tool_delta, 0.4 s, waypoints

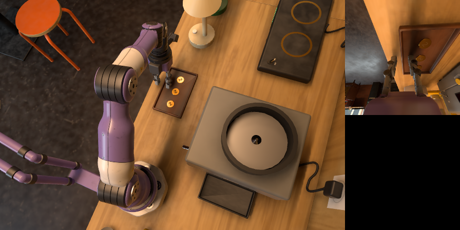R -131 706 340, -10 96 -25, 93 0 -37, 27. Camera 730, -13 94 30, 99 14 0

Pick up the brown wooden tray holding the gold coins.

R501500502500500500473
